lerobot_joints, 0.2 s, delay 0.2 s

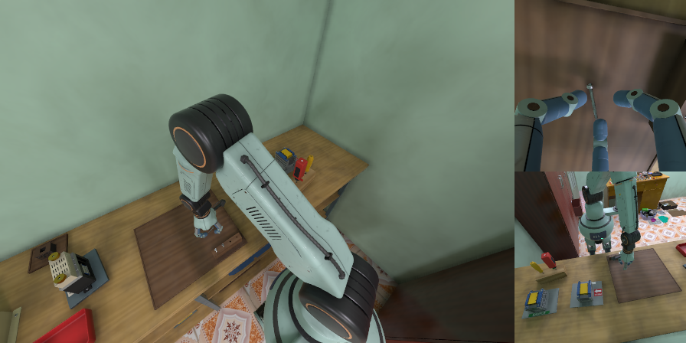R joints -18 40 114 -4 21 -138, 418 144 43, 0 0 -100, -94 33 0, 36, tips 0 -26 146, 22 13 147, -23 13 147. Torso joints 316. Base. Camera 34 164 768, 55 -39 -73, -58 -82 0
{"j1.pos": -18.4, "j2.pos": 40.5, "j3.pos": 114.4, "j4.pos": -4.0, "j5.pos": 20.8, "j6.pos": -138.4, "grip.pos": 26, "thumb_x.pos": 0.0, "thumb_y.pos": -26.4, "thumb_z.pos": 146.4, "index_x.pos": 22.2, "index_y.pos": 13.3, "index_z.pos": 146.5, "middle_x.pos": -22.8, "middle_y.pos": 13.3, "middle_z.pos": 146.8, "t1.pos": 316.4, "forward.pos": 0.0, "left.pos": 0.0, "turn_left.pos": 0.0}

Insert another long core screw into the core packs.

{"j1.pos": -18.4, "j2.pos": 40.5, "j3.pos": 114.3, "j4.pos": -4.0, "j5.pos": 20.8, "j6.pos": -138.4, "grip.pos": 66, "thumb_x.pos": 0.0, "thumb_y.pos": -62.7, "thumb_z.pos": 151.6, "index_x.pos": 53.6, "index_y.pos": 31.5, "index_z.pos": 150.7, "middle_x.pos": -54.0, "middle_y.pos": 31.4, "middle_z.pos": 151.0, "t1.pos": 316.4, "forward.pos": 0.0, "left.pos": 0.0, "turn_left.pos": 0.0}
